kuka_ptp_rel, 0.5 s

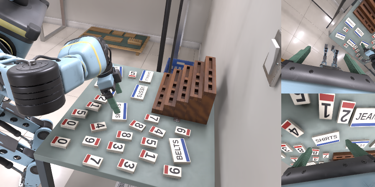R joints 150 58 -115 133 77 -77 87, 465 -256 60, 37 -7 -93, 19 98 1, 110. L joints 167 24 -94 73 -53 115 -125, 474 154 384, 0 0 -100, 0 -100 0, 110. Torso joints 331. Base. Camera 356 -959 594, 22 79 -58, 97 -21 8

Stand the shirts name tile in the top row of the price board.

R: PTP_REL {A1 -1.29, A2 0.04, A3 -0.70, A4 0.18, A5 -2.25, A6 0.42, A7 0.13}
